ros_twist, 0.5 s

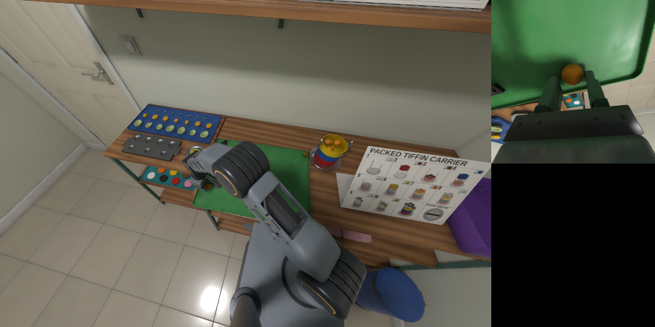R 315 467 34, 1 0 -100, -100 8 -1, 42. Base. Head 14 55. Camera 9 185 744, 55 14 -82, 25 -97 0

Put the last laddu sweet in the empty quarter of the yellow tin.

twist: {linear: {x: 0.000, y: -0.001, z: -0.003}, angular: {x: 0.00, y: 0.00, z: 0.00}}
gripper: {position: 0.035}
cmd_vel: {linear: {x: 0.000, y: 0.000}, angular: {z: 0.000}}
head: {pan: 0.00, tilt: 0.00}
